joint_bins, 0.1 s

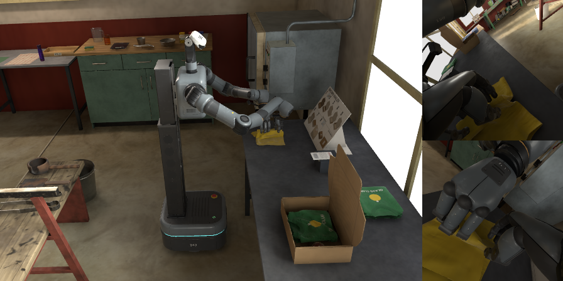R joints 55 36 -53 87 92 -66 -48, 573 1 57, 0 3 -100, -10 99 3, 22, tips 17 28 123, 25 66 125, 6 66 124, -14 66 121. L joints 34 39 -45 115 67 -69 -22, 474 -4 57, 0 -1 -100, -10 100 -1, 21, tips 17 -28 123, 25 -66 125, 6 -66 125, -14 -66 121. Torso joints 633. Base. Camera 227 -2208 1210, -3 87 -48, 100 1 -4

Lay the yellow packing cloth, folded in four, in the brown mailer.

128 128 128 128 128 128 128 58 128 128 128 128 128 128 128 128 128 128 128 128 128 128 128 128 128 128 128 57 128 128 128 128 128 128 128 128 128 128 128 128 128 128 128 128
